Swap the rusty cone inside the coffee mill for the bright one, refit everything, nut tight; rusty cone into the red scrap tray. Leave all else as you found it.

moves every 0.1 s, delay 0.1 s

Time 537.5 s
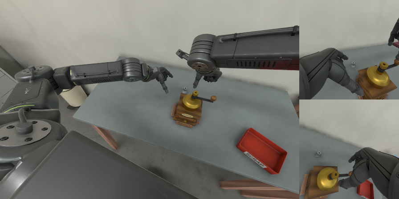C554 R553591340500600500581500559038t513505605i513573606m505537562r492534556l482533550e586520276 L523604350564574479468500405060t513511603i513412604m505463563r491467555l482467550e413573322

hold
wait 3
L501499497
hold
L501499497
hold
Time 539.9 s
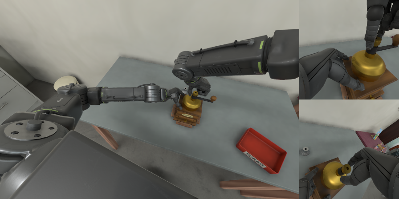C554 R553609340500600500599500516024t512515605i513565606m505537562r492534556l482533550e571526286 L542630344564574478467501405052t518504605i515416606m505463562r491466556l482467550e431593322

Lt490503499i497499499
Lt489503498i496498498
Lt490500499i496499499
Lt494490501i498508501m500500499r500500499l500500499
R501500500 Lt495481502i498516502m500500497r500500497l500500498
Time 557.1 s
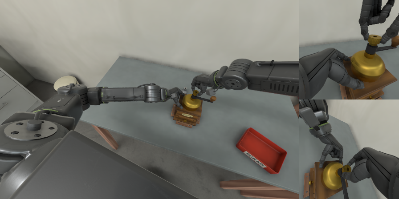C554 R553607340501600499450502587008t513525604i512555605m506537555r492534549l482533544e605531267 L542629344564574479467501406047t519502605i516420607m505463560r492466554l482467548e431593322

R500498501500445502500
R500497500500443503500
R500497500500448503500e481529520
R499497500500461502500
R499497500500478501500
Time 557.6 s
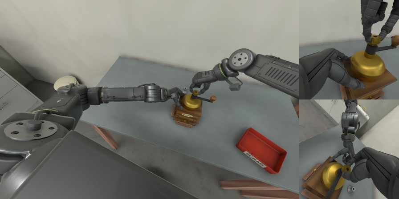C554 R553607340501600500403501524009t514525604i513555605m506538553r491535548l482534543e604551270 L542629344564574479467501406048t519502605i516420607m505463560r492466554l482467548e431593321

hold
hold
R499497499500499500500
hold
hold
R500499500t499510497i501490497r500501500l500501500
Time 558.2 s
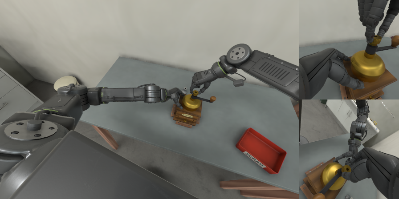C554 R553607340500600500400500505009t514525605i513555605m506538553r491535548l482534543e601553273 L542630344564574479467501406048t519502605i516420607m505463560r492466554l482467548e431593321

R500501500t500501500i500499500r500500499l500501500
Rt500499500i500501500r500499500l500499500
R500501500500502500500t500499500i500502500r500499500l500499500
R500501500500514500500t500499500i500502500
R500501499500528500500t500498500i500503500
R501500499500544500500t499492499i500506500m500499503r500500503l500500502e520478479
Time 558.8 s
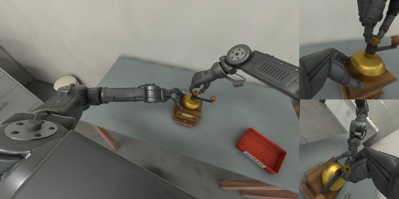C554 R553608341500600500400500510013t514522605i513557605m506538553r492534548l482533543e602553273 L542630344564574479467501406047t519501605i516419607m505463560r492466554l482467548e431593321

R501499499500554500500i500504500m500500505r500499503l501500502
R500499499500554500500t499495500i500503500m500500505r500500505l501499505e504449489
R498499500501548501500t500499500m500500505r500500504
R499499500501543501500m500499504r500500503
R499500499500542501500m500499504r500500502e483465505
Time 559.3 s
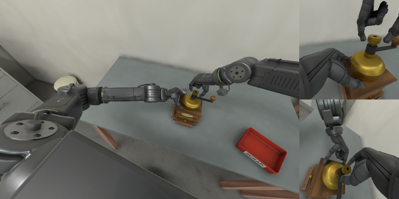C554 R553608341502600500434501575022t513515605i512562605m506537559r492534553l482532548e606536267 L542629344564574479467501406047t519501605i516419607m505463560r492466554l482467548e431593322

R500500498500543501500r500500502l500500501e495495503
R500499500501545501500
R501498502502552500500l500500501
R500498502501559500500
R500499502501563500500e468502528
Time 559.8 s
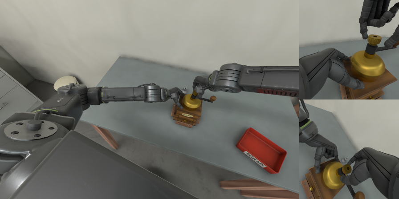C554 R553607340500600499497501600021t513516604i513563605m506536562r492534555l482532549e602530269 L542629344564574479467501406047t519501605i516419607m505463560r492466554l482467548e431593322

R500500501501565500500e458497531
R499500500500565499500e445486531
R499500499499564499500t500502500i500498500e436480528
R499499499500557499500t500505500i500495500e443486522
R500498500500548499500i500495500e452492516
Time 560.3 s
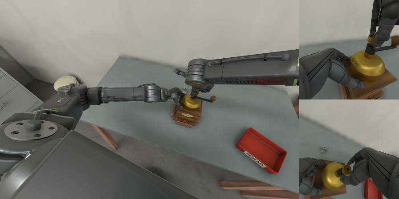C554 R553608341499600500582501557021t513516604i513562605m506536562r492534555l482532550e583527282 L542629344564574479467501406047t519501605i516419607m505463560r492466554l482467548e431593322

R500499499500530499500t500504500i500495500
R500499500500514500500t500504500i500495500
R500499499500504500500i500495500
R501500499499500500500t500504500i500499500
R501500499499488500500t500502500i501496499
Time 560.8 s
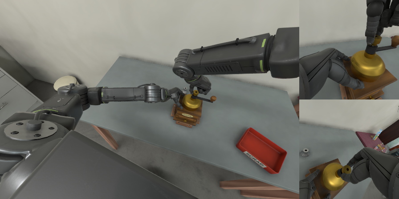C554 R553607341500600501599500516012t513522604i512557606m506536562r492534555l482532550e571525286 L542629344564574479467501406048t519501605i516419607m505463560r492466554l482467548e431593322

R501500500500474500500t500508498i501489497m500500498r500500499l500501499e518496493
R501500499500457500500t501514496i503483495m500500497r500500497l501501498
R501500499500445501500t500515495i502485495e544499481
R500499499500438501500t500516495i503485495m500500497l501500498e559513475
R500499499500435501500i502485495m500500497r500500498l500500498
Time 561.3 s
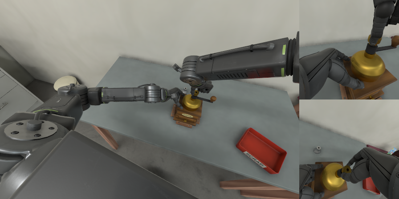C554 R553607341500600500581500558010t514523604i513554605m506536560r492534553l482533548e580523282 L542630344564573479467501406047t520501605i516419607m505463560r492466554l482467548e432593321

R501499499501435500500r500500498
R501499499501435500500m500500497r500500498l500500498
R501499499500440500500
R501499498500445501500t499515495m500500497r500500498l500501498e521505482
R502498499500450501500e517512488
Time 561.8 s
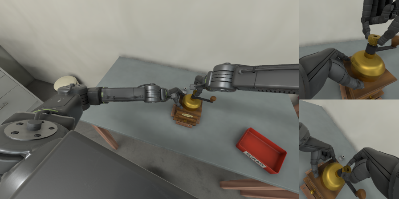C554 R553607340501600499495501600009t514524604i513554605m506536556r492533551l482533545e600527270 L542630344564574479467501406048t519501605i516419607m505463560r492466554l482467548e431593322

R502498500501453501500
R502498501501455501500t499513496m500501499r500501498l500501499
R501498501501452501500
R501498501500446502500
R501497500500442502500
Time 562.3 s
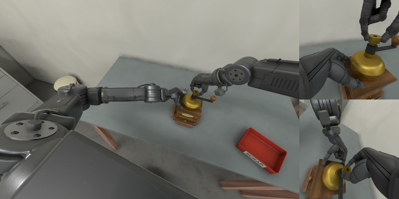C554 R553607340502600500429502570010t515524604i513555605m506537553r492534548l482535543e607539266 L542630344564574479467501406047t519501605i516419607m505463560r492466554l482467548e431593322

R501497500500447502500e481530521
R500497500500459502500r500501499
R500497500500476502500
hold
hold
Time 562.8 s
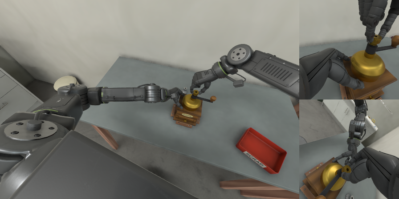C554 R553607340500600500400500507010t515524604i513555605m506537553r492535547l482535543e602553273 L542630344564574479467501406048t519501605i516419607m505463560r492466554l482467548e431593321

hold
R500499500t498512496i502486495r500501500
R500501501t499505499i501494499
Rt500499500i500501500r500499500
R500500500500503500500t500499500r500499500
R500500500500514500500t500499500i500502500
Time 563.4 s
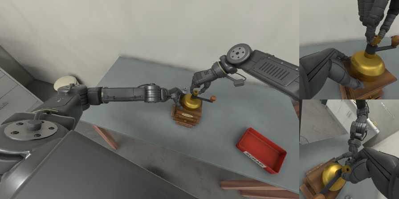C554 R553607341500600500400500505011t515523604i513555606m506537553r492536547l482535543e601553274 L542630344564574479467501406047t519501605i516419607m505463560r492466554l482467548e431593322

R500501500500528499500t500498500i500502500e516490485
R501501500500544499500t500496500i500505500
R500500500500554500500t499494500i500506500m500499504r500498502l500499503e516464481
R499499499501553501500i500504500m500500505r500499505e505450488
R499498499501548501500t498497500m500500505l501498503
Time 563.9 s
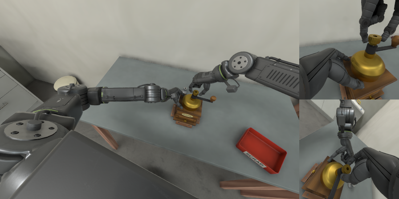C554 R553608341502600500414502551018t515518604i513561606m506537554r492534547l482535544e607546268 L542629344564574479467501406048t519501605i516419607m505463560r492466554l482467548e431593322

R500499499500543501500m499500505r500500503l501499504
R499499499499542501500t499500500m499500504r500500504e483465505
R499500499500543501500e495495503
R500499501501545501500m500500502l500500501
R501499502502552500500l500500501
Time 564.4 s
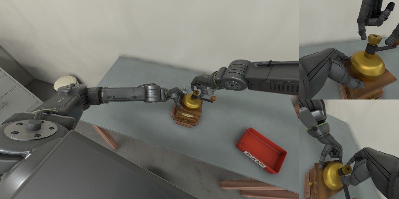C554 R553607340501600498467502594022t513516604i513563606m505537561r492533554l482533549e603528268 L542629344564574479467501406048t520501605i516419607m505463560r492466554l482467548e431593322

R501498502501559500500
R499499501501563500500e467500528
R499499500501565499500e458497531
R499500500500565499500e445487532
R500500499500564499500t500502500i500497500e437481528
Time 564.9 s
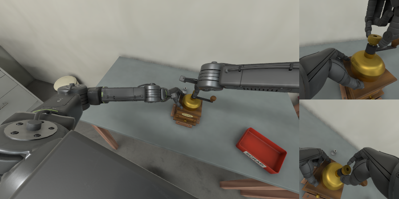C554 R553607341499600500553501585022t513516604i513563606m505537562r492534555l482533550e594530276 L542629344564574479467501406048t519501605i516419607m505463560r492466554l482467548e431593322

R500499499500557499500t500505500i500494500e442484522
R500498499500548499500e452492516
R500499500500531500500t500505500i500494500
R500499500t500504500i500494500e483499505
Rt500504500i500493500
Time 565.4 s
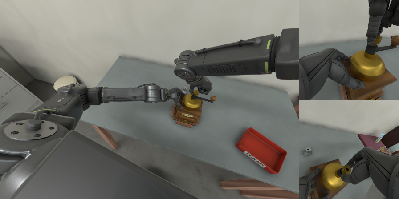C554 R553607341500600501598500520014t513520604i513557606m505537562r492534555l482533550e572525285 L542629344564573479467501406048t520501605i516419607m505463560r492466554l482467548e432593322

R500500499499499500500t500504500i500498499
R500500499499488500500t500502499i500494498e511502498
R500500499499474500500t500508497i501488496m500500498r500500499l500500499
R501500499500457500500t501513496i503482494m500500497r500500497l500500498
R500500499500445500500t500515495i503481493e542497481
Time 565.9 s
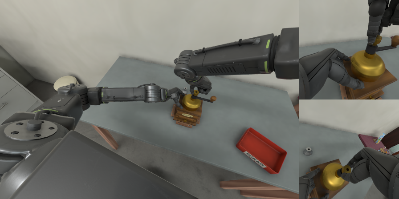C554 R553607340500600500596500529010t513523604i512555606m505537562r492534555l482533550e573524285 L542630344564573479467501406048t519501605i516419607m505463560r492466554l482467548e431593321

R500499499500438501500i503482494m500500497l501500498e556509475
R500499499500436501500r500500498l501500498
R500498499501435501500m500500497r500500498
R500498499501436500500r500500498l500500498
R501499499500441500500e530506477
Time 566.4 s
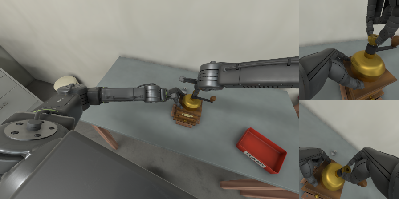C554 R553607341500600499533501594009t513524604i513553606m505537558r492533551l483533547e594526274 L542629344564574479467501406048t519502605i516419607m505463560r492466554l482467548e431593322

R501499499500447501500t501515496m500500498r499500498l500500498
R501499499500452501500e514507489
R501499500500455501500e519528491
R501499501500457501500i503481493m500500498r500501499l500501499
R502499500500455502500
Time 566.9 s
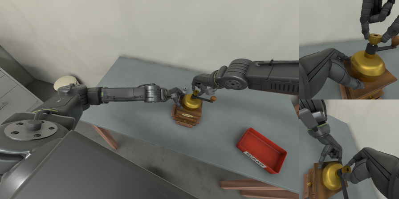C554 R553607340502600499452501588009t513524604i513554606m505537555r492533549l482533544e604530267 L542629344564573479467501406048t520501605i516419607m505463560r492466554l482467548e431593321

R501499500500448502500
R501499499500443502500m500501499r500501499l500501499
R500499499499447502500
R500499499499457502500e478519522
R500499499500473501500
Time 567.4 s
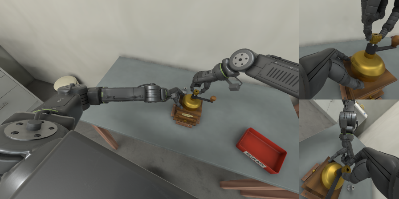C554 R553606341501600500404501528010t513524604i513553606m505538553r492535547l482535543e605551270 L542629344564574479467501406048t519501605i516419607m505463560r492466554l482467548e431593322

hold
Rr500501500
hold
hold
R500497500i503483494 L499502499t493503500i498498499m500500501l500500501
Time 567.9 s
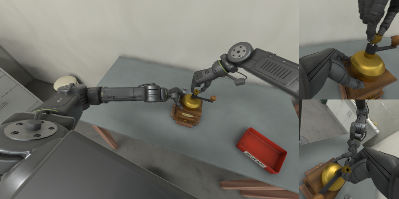C554 R553606340500600500400500505010t513523604i513553606m505538553r492535547l482535543e601552274 L542629344564574479467501406048t519501605i516419607m505463560r492466554l482467548e431593322

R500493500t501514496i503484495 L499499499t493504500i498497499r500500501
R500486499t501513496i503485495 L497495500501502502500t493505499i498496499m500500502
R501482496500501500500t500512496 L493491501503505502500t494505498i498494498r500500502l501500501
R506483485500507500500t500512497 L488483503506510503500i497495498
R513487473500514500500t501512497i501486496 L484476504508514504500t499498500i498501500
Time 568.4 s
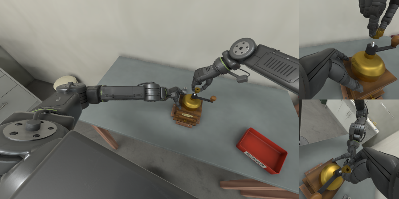C554 R553602340500600500400500505010t513523604i514553606m505538553r492536547l482535543e602550272 L540628344562575478465501406054t513506605i514416606m505463562r492466555l482467549e430591322

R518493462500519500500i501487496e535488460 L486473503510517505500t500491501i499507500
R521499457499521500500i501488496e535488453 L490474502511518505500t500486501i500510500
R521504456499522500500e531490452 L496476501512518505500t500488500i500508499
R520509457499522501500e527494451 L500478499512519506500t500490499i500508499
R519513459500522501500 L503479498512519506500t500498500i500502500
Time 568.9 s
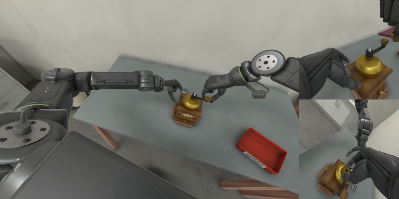C554 R560600325501600500405501532011t512522604i513552606m505538553r492536547l482535543e616545255 L535618346551583476443512419038t512495605i513426606m505463562r492466556l483467550e425578327

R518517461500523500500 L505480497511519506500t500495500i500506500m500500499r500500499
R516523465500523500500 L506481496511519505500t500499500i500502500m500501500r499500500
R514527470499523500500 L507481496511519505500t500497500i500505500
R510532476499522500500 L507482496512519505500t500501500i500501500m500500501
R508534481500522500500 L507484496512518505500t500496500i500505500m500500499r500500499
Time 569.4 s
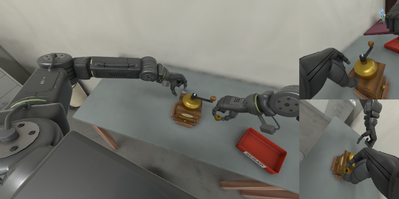C554 R568609309500600500423500564011t512522604i513552606m505538553r492536547l482535543e624545234 L537609345536591479420518442029t512490604i513432605m505464562r491466556l483467550e428567332

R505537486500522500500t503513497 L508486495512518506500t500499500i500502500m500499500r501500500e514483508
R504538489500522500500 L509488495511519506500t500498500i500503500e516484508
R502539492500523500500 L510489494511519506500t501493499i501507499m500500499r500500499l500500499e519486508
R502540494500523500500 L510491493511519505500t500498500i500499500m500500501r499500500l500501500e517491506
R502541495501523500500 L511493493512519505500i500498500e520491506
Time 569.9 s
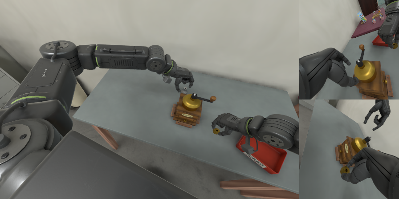C554 R571625302500600499449500586011t514522604i513552606m505538553r492536547l482535543e626553228 L540603343523596487406519472024t513487604i513437605m505463562r492466555l482467550e434560335

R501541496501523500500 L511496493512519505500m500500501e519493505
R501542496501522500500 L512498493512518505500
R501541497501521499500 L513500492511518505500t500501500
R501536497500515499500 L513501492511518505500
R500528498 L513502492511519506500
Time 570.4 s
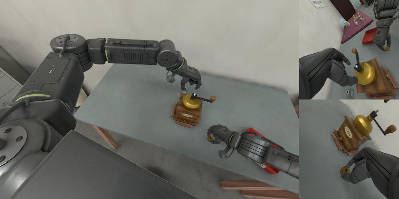C554 R572645300499600500482500598011t514522604i513552606m505538553r492536547l482535543e623569228 L546602341513599500401513503024t513486605i513435605m505463563r491466555l482468550e443557337

R500517499 L512502492512518505500
R500509500 L512502492511517505500
L509501493509513504500
L507501496506509503500
L503500498503505501500
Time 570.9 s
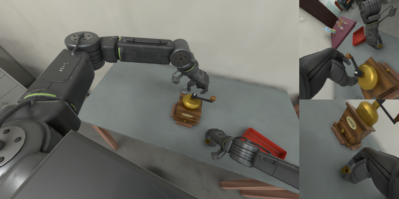C554 R572652300500600500489500599011t514522605i513552605m505538553r492536547l482535543e622574229 L551603338507599514405502531024t513486604i513435605m505463563r491466555l482468550e453556339

Rt500513497i501490497 L501500499
hold
hold
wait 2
L499500501
hold
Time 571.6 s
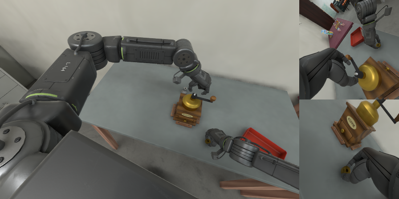C554 R572652300500600500489500599011t514522605i513552605m505538553r492536547l482535543e622574229 L552603338507598516407500536024t513486604i513435605m505463563r491466555l482468550e454556339

hold
hold
R500500499t499510498i501493498 L499502501
R500498499t500503499i501497499 L500506502500499500500
Rt500499500i500501500 L500512503500497500500
Rt500498500 L500517504500496500500
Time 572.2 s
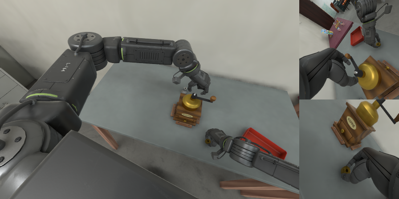C554 R572652300500600500489500599012t513521605i513553605m505538553r492536547l482535543e622574229 L552605339506598516406500535024t513486604i513435605m505463563r491466555l482468550e454556338

Rt500498500i499502500 L500518503
Rt501498500i500502500 L499515502t500497500i500502500
Rt500495500i500507500m500500501r500500501l500500501 L499510500t500495500i500505500
R499498500t500493500i500510500m500501503r500499504l501498502 L499507500t500495500
R499494500t499496500m500500505r500499503l500498504 Lt500495500i500505500
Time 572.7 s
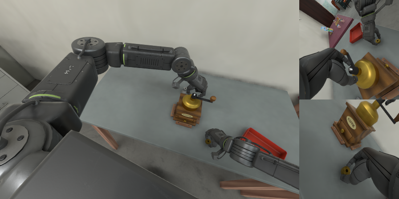C554 R572652300500600499488501599019t514517605i513558605m505538554r492536548l482535543e622574228 L552611340506598516405500532020t513483605i513438605m505463563r491466555l482468550e454559338

R499487500501501500500m500500505r500499506l500499503 Lt500496500i500505500
R502476501502503502500i500502500m500499504l500500502e505487495 Lt500496500i500505500
R504467502502507504500m500499504r500499504l500500501e506484493 Lt500496500i500505500e502497500
R508467505503512506500m500499503r500500502l500500501e506486489 Lt500496500i499500500
R511471507505516509500l500500501e504491486 Lt500496500
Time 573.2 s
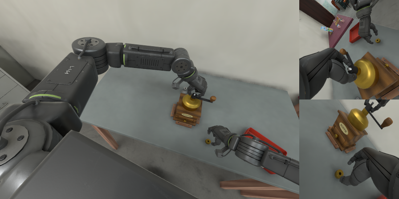C554 R573643301497600502494498600025t513514605i513565605m505537561r492534555l482533547e623570227 L552612340506598516405500532011t513477605i513443606m505463563r491466555l482468550e455560338

R513475509506518510500m500500501l500500501 Lt500496500
R513477509506519511500l501500502 L499499499t500498499i501505499
R513478508506519510500 Lt500494498i501509498m500500498r500500498l500499499
R513478508506519510500 L500498499t500496498i501507498m500500497l501500498
R513479508506519510500l500500501 L499497499t501495499i501506499r500500497
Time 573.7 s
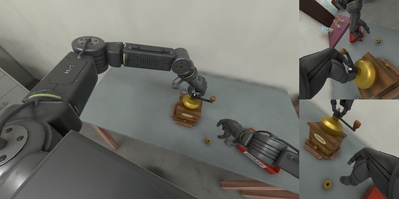C554 R579632305483598513523491597025t513514605i513565605m505537562r492534555l482533549e625567220 L552612340506598516405500532009t512475604i513444605m505463562r491466555l482467549e455559338

R512478509506519511500 L499495499m500500497l500500498
R512478509506519511500 L498491499t501494499r500500498l500500498
R512478508506520510500 L498487499m500500497r500500498
R512479508506520510500 L499481499i501506498l501499498
R512479508506519510500 L499476499i501507498m500500498r500499498
